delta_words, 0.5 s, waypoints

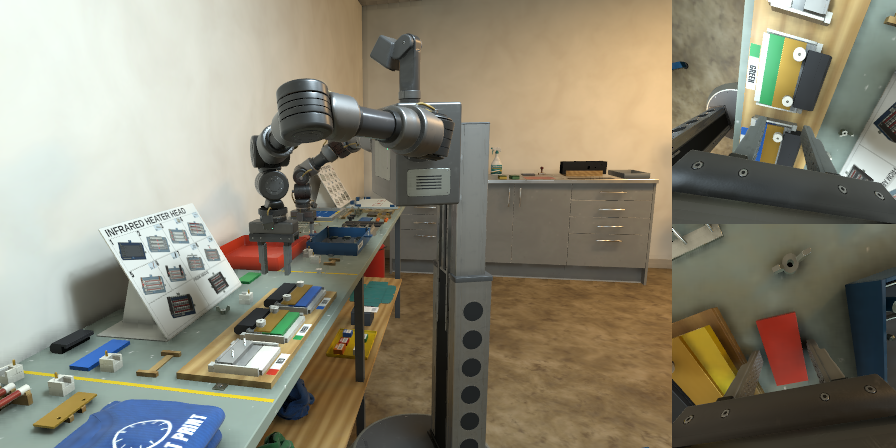R -155 447 2090, 1 100 0, 94 -1 -34, 62. L -154 316 1101, 0 100 0, -97 0 23, 48. Base. Camera 461, 0 18 98, 100 2 0

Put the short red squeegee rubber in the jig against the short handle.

R up 1 tipaway 0 close 24 L down 1 tipaway 0 B500500500
